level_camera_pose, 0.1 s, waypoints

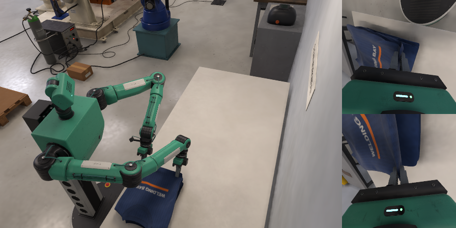R -47 1305 860, -18 89 -42, 35 45 82, 7. L -258 1307 948, -19 89 -42, 35 46 82, 7. Base. Camera 1429, -5 69 73, 100 7 0
R488826465482589458535545582007 L436827487481589458535546582007 B500500500

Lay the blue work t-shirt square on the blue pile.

R489829467482589459535545582006 L436830489481589458535546582006 B499501500
